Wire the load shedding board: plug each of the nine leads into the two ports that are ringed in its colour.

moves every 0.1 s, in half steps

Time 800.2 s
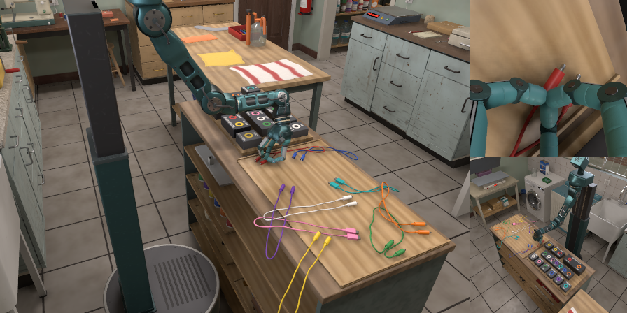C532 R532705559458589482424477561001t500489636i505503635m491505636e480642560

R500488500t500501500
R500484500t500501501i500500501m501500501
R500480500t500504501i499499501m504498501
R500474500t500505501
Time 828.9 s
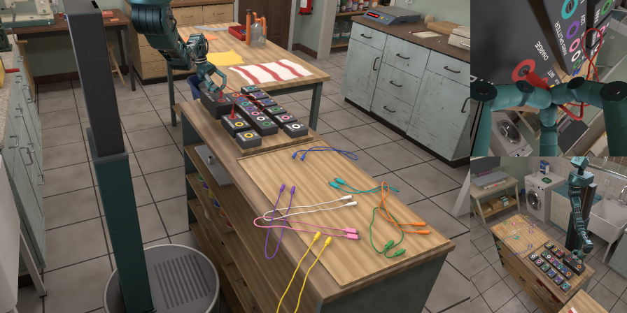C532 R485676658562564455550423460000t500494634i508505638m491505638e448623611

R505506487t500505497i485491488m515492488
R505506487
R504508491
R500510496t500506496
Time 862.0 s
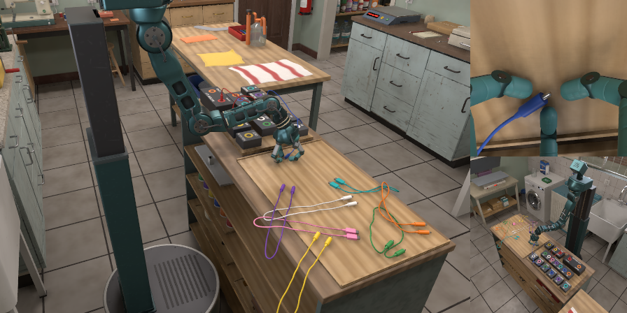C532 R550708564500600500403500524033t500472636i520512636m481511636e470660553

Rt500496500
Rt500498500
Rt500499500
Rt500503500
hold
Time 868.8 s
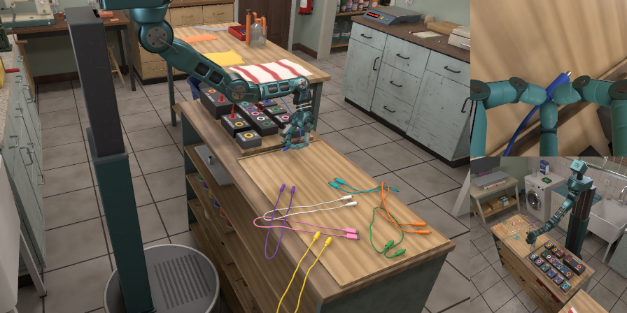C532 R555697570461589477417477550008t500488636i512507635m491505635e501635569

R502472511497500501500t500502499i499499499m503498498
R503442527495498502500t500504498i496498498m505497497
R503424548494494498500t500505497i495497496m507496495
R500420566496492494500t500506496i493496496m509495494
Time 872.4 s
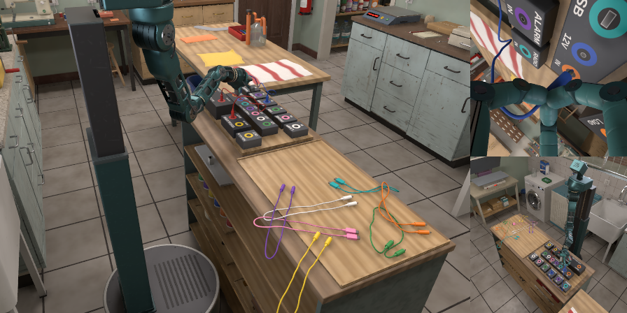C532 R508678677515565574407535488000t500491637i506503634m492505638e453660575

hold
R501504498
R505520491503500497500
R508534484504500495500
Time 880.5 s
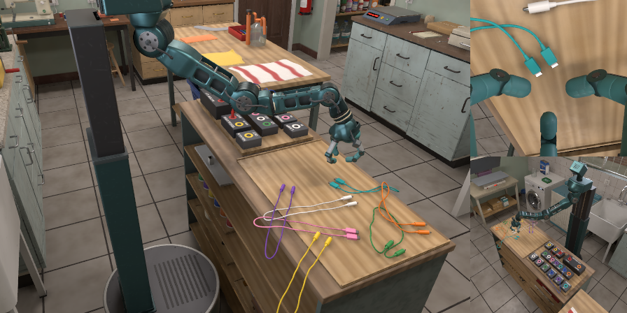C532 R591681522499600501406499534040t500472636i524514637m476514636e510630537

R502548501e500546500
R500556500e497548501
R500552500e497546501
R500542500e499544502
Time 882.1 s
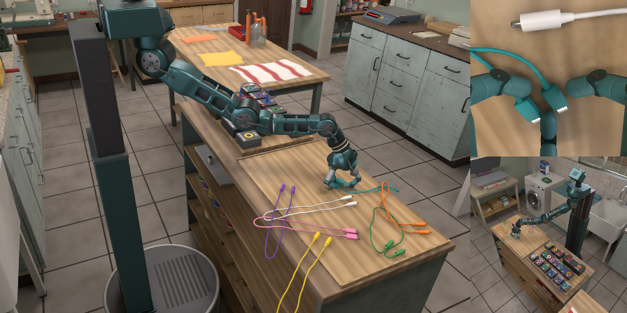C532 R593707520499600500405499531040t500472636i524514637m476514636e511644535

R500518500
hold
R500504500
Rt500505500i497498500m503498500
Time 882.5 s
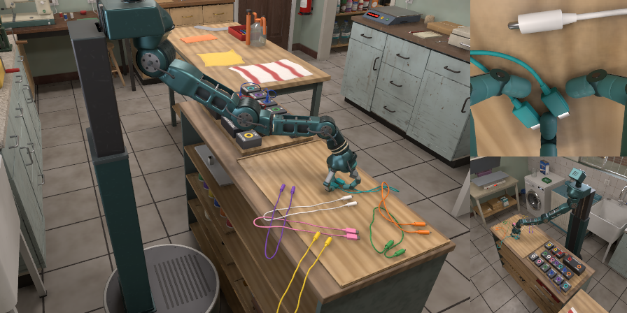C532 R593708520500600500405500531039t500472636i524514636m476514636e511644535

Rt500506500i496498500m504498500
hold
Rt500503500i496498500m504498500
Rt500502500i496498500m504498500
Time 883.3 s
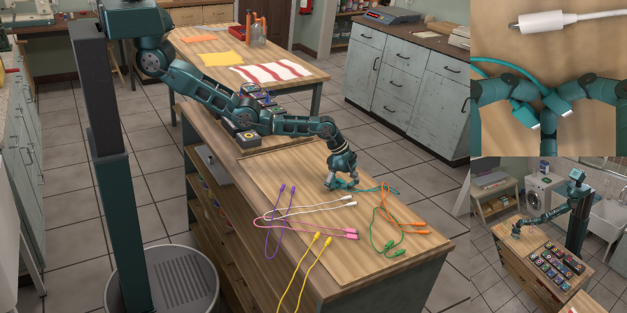C532 R593708520500600500405500531022t500481636i517510636m483510636e511644535

Rt500504500
Rt500504500i501501500m499501500
Rt500504500
Rt500504500
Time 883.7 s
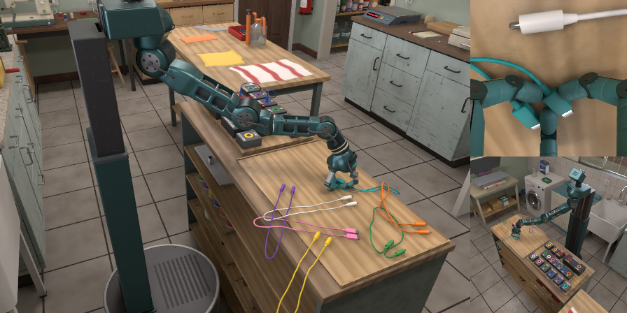C532 R593708520500600500405500531021t500485636i518510636m482510636e512644535

Rt500504500
Rt500504500
Rt500504500
Rt500499500i499499500m501499500
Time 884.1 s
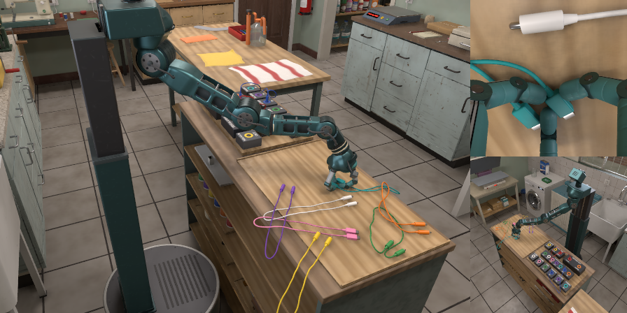C532 R593708520500600500405500531019t500489636i518511636m482510636e512644535

Rt500500499i496498498m504498498
Rt500502497i493496496m507496496
Rt500504497i493496496
R499500502
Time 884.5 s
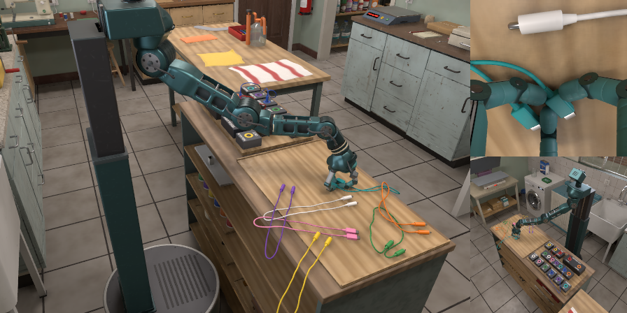C532 R593708520500600500405500531017t500489635i518510636m484509635e511644535

R499492502
R500482500i493496496m505497497
R500470500m505497497
R500468500
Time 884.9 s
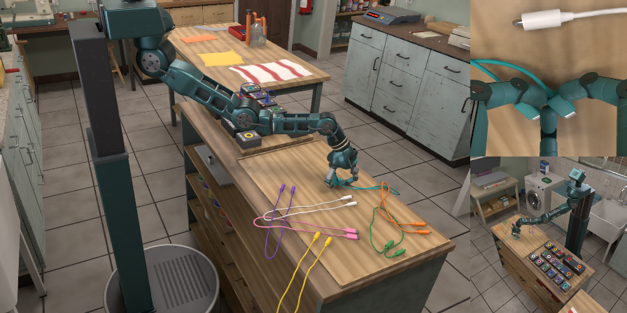C532 R593704520500600500405500531016t500489635i518510636m485509635e511645535

R500480500i492495496
hold
hold
R482490514501500509500t500503499
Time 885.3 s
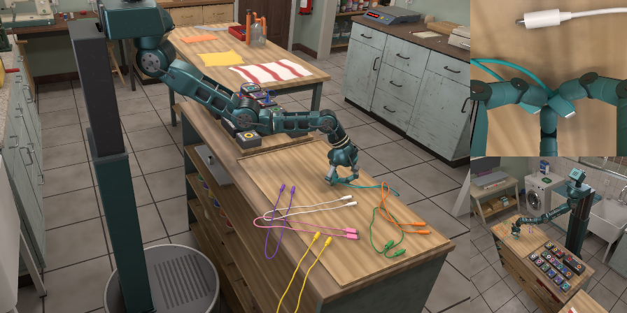C532 R593702520499600500405499531016t500490635i518510636m485509635e511645535

R459482529501500515500
R435486546501500515500
R418496556499498513500i491495495m505497497
R412500561497496503500t500503498
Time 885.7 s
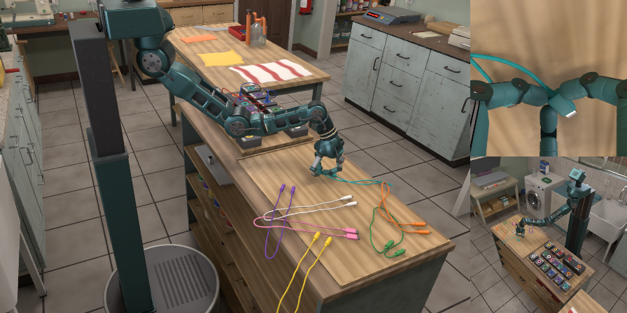C532 R578700531490600500405491530015t500490635i518511637m486508635e505654540

R413502559497494492500
R410504560499494487500
R408508561499492485500
R408516561500488489500
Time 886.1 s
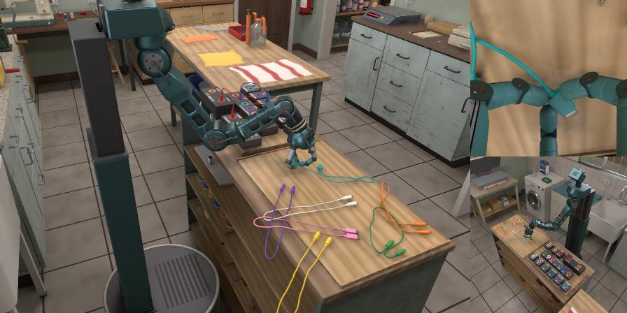C532 R558701544501600498403502525015t500490635i519511637m486508635e485672547

R410524560500486494500
R414526561501486498500
R417524560503484503500
R431520551502486505500
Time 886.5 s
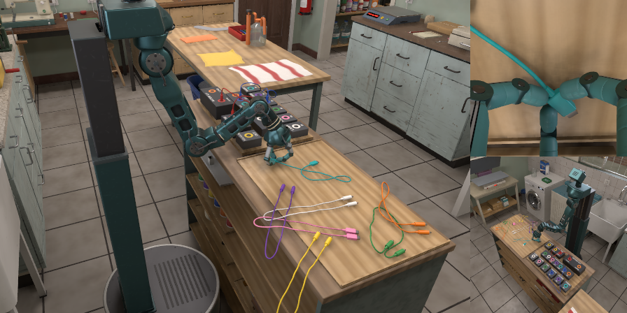C532 R540706557502600499401502514015t500490635i519511637m486508635e466681550

R450514536502488505500
R473512520
R493510506
R500506500501500503500
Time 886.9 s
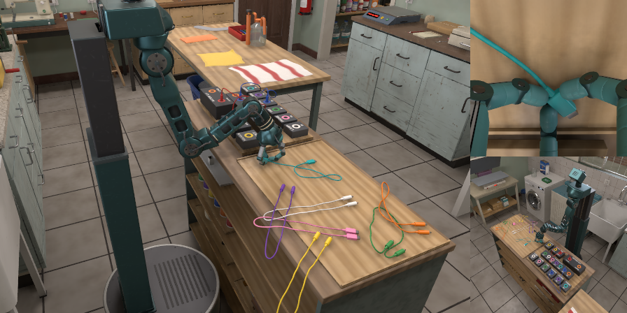C532 R535708561501600500401501510015t500491635i519511637m486508635e460683551

hold
hold
hold
hold
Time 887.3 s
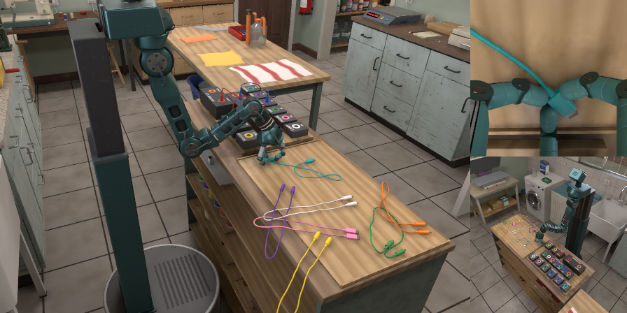C532 R535708561500600500401500510015t500491635i519511637m486508635e461683551

hold
Ri491495495
Rt500501499i496498498m502499499
Rt500499500i500500501m499500500
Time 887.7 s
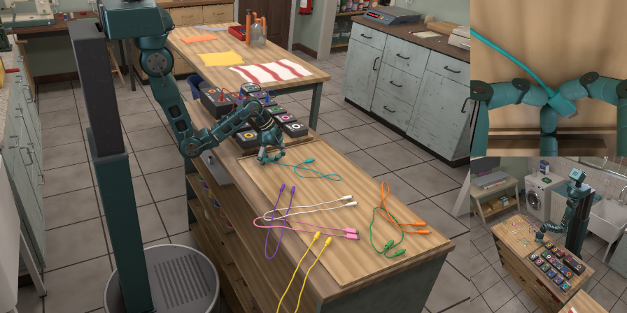C532 R535708561500600500401500510015t500490635i519511637m486508635e461683551

Ri501501500
Rt500498500i502501500m498501500
Rt500497500i503501500m497501500
Rt500495500i504502500m496502500
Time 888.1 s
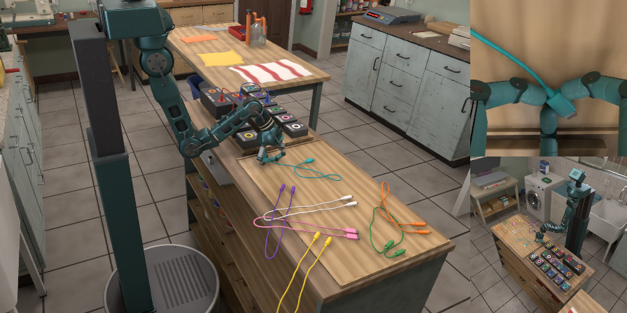C532 R535708561500600500401500510019t500488635i520512636m484509635e461683551

Rt500485501i509505500m491505501
Rt500485502i512507502m490506501
Rt500488501i512507502m493504501
Ri509505502m497502501
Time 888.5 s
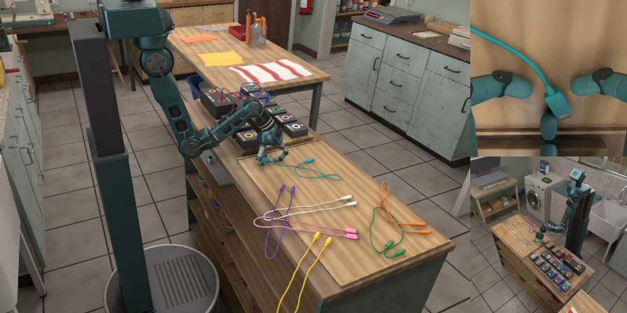C532 R535708561500600500401500510044t500473636i529517636m475514636e461683551

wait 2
R500502500i503502502
hold
R500494500i502501502m501500500
R500484500i501501503
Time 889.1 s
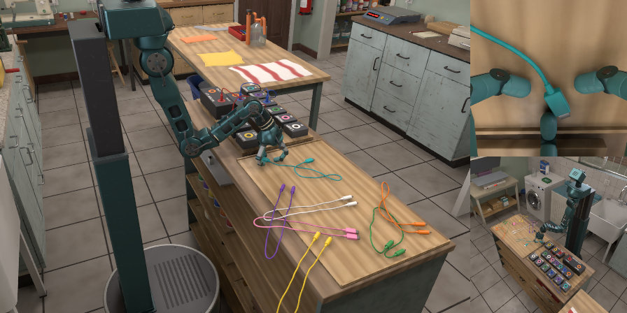C532 R535708561500600500401500510047t500472636i533519638m475514636e461683551

R500464500i498499500
R500448500i495497498
R500458500i493496497
R500482500i494496498
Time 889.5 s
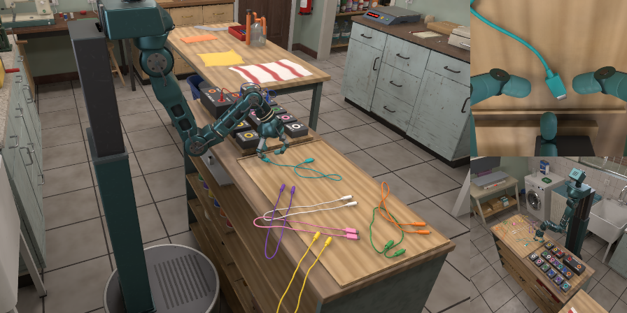C532 R535699561500600500401500510044t500472636i529517637m475514636e466681552

R500496500
hold
hold
R500496500
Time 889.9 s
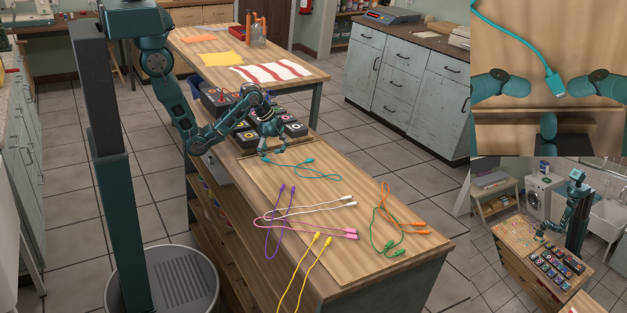C532 R535698561500600500401500510041t500472636i525515636m475514636e466681552

R500486500e498484499
R500472500e496470499
R500462500e498460499
R500452500e502458501
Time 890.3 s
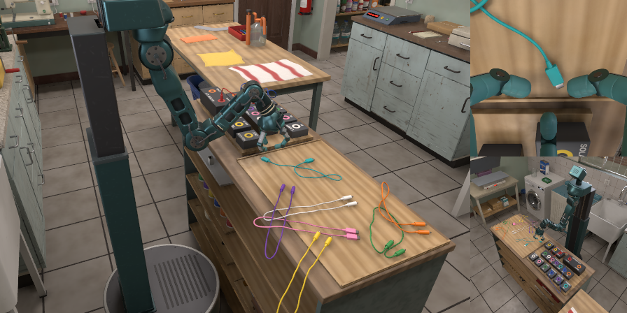C532 R535691561500600500401500510041t500472636i525515636m475514636e466675552

R500446500e506456502
R500452500e504458501
R500458500e500460500
R500460500e498460499
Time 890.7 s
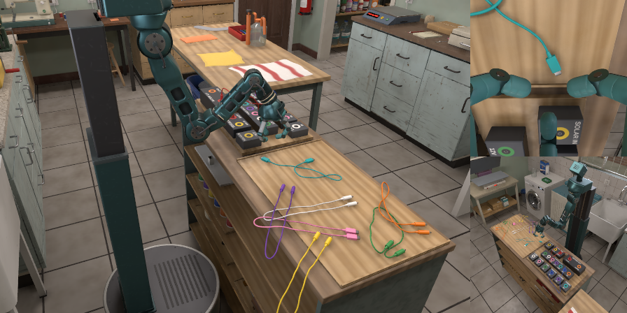C532 R535681561500600500401500510041t500472636i525515636m475514636e467666552

R500460500e498460499
R500462500e498460499
R500462500e498460499
R500460500e498460499
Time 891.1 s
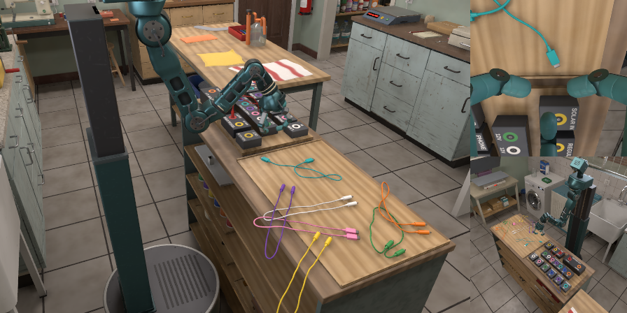C532 R535672561500600500401500510041t500472636i525515636m475514636e467657552

R500460500e498460499
R500460500e498460499
R500460500e498460499
R500464500e496460500
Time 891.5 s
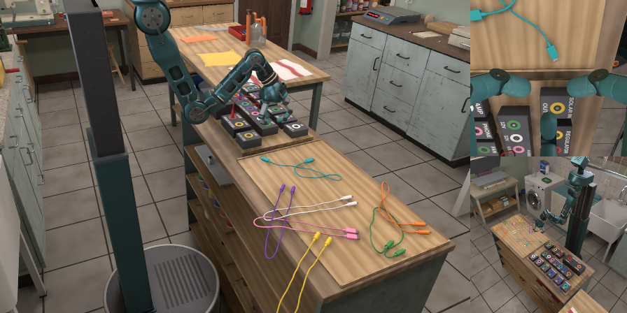C532 R535663561500600500401500510041t500472636i525515636m475514636e467648552

R500476500e492466499
R500490500
hold
hold
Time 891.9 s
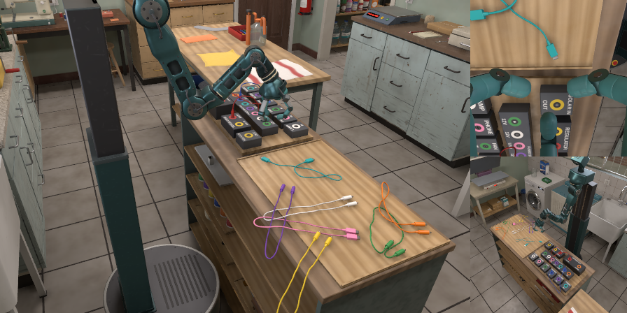C532 R535661561500600500401500510041t500472636i525515636m475514636e466643552

hold
hold
hold
B493500500
B481500500
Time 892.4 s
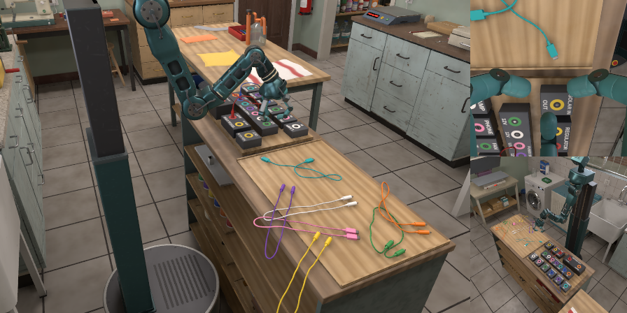C532 R534661560500600500401500510041t500472636i525515636m475514636e465644551

B467500500
B455500501
B446500501
B441500501
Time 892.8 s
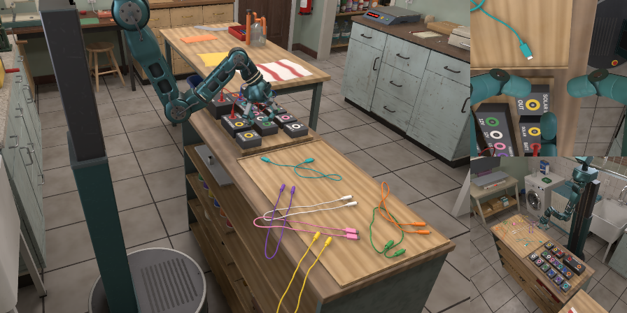C532 R517661553500600500401500510041t500472636i525515636m475514636e448644544

B441500500
B445500500
B452500500
B462500501
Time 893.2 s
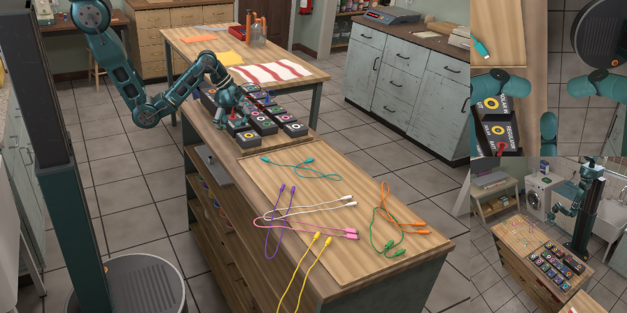C532 R494661543500600500400500510041t500472636i525515636m475514636e426644534

B475500501
B489500501
B499500505
B502500516
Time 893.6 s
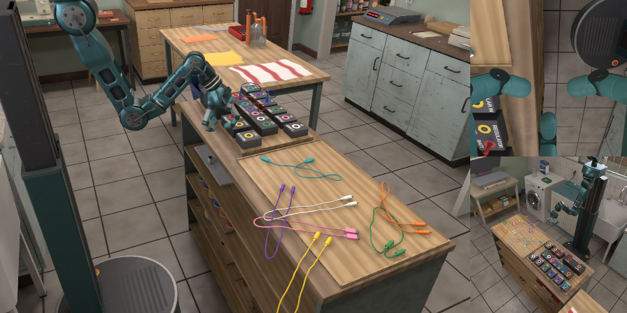C532 R488661541500600500400500509041t500472636i525515636m475514636e420644532

B502500530
R499500502 B502500542
R493496501 B503500552
B503500561
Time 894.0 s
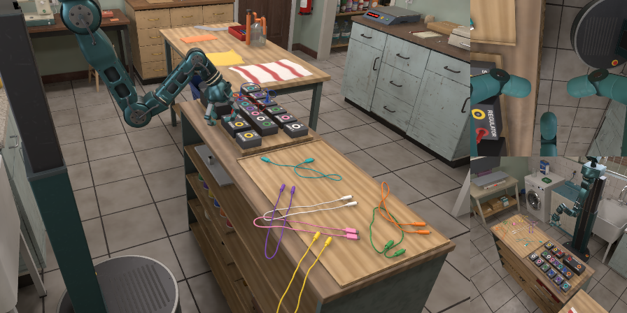C532 R486661555500600500400500497041t500472636i525515636m475514636e419644538

B503500567
B503500572
B503500575
R499500502 B504500576
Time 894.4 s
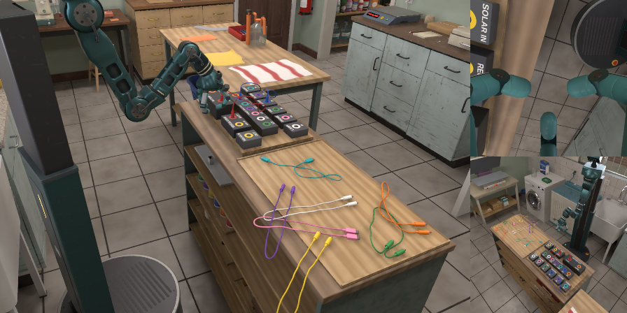C532 R477661580500600500403500476041t500472636i525515636m475514636e415644548

B504500573
B503500570
B503500564
B503500555
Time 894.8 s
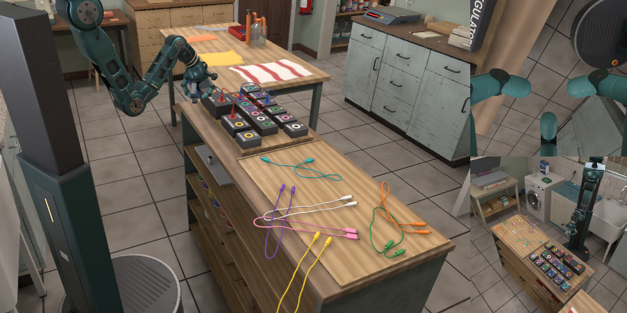C532 R462661601500600500410500456041t500472636i525515636m475514636e409643556

B502500545
R502500499 B501500534
R501500497 B501500522
hold
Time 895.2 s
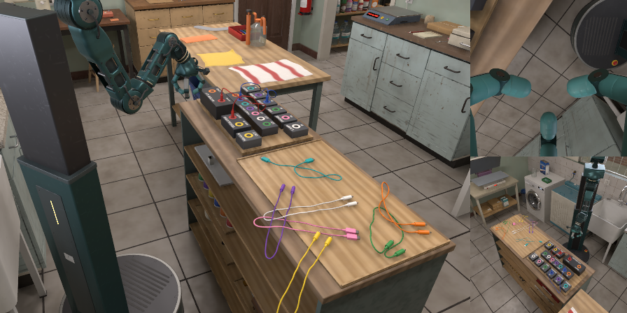C532 R453661610500600500416500446041t500472636i525515636m475514636e405644560

R502500496 B507500501
R503500498 B520500499
R505502504500500500500 B535500499
B547500500
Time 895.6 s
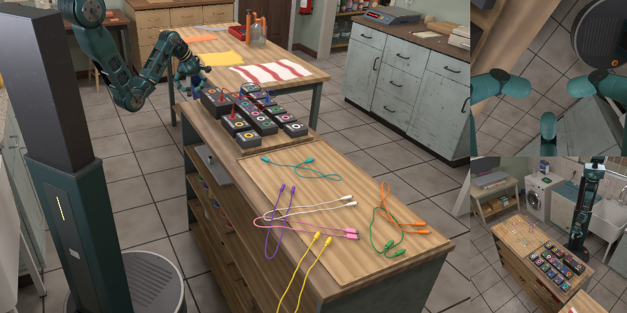C532 R456660615500600501416501446041t500472636i525515636m475514636e409644567

R505506513 B555500500
B558500500
B558500500
B552500500
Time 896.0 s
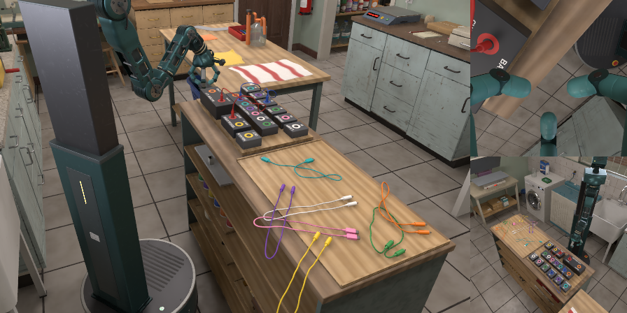C532 R469661639500600500416500446041t500472636i525515636m475514636e420644589

B543500500
B532500500
B517500500
B505500497
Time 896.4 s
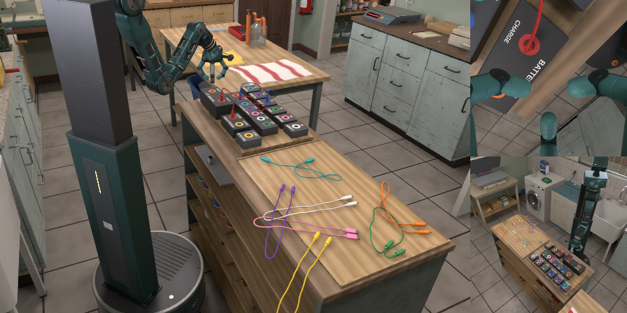C532 R476662652500600499416500446041t500472636i525515636m475514636e427644602

B501500488
B502500475
B504500462
B506500451
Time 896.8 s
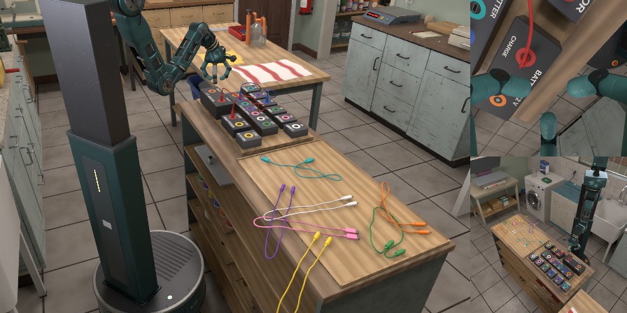C532 R481661646500600500412500452041t500472636i525515636m475514636e430644601

R506504505 B507500442
B508500434
R499498496 B509500428
B509499426
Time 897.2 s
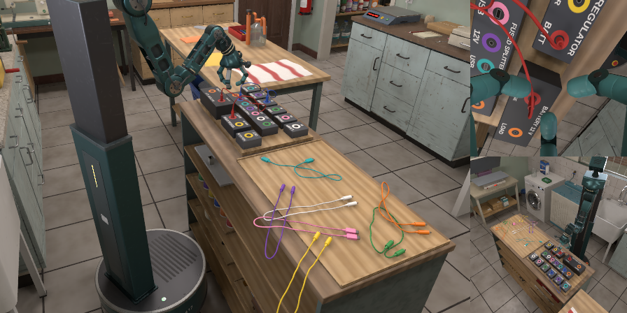C532 R499661632500600500405500470041t500472636i525515636m475514636e439644597

B509499425
B508499426
B508499430
R500500500 B508499435
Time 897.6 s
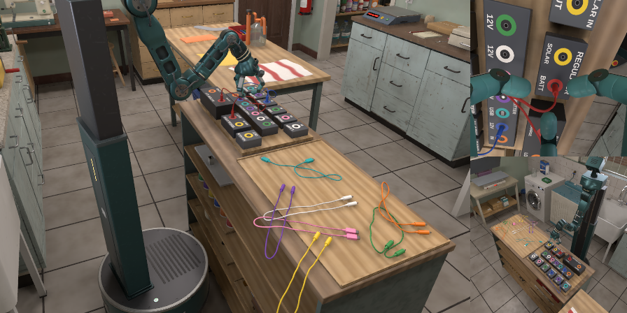C532 R514661611500600500400500492041t500472636i525515636m475514636e448644590

B507500443
B506500452
B504500464
R499500502 B503500475
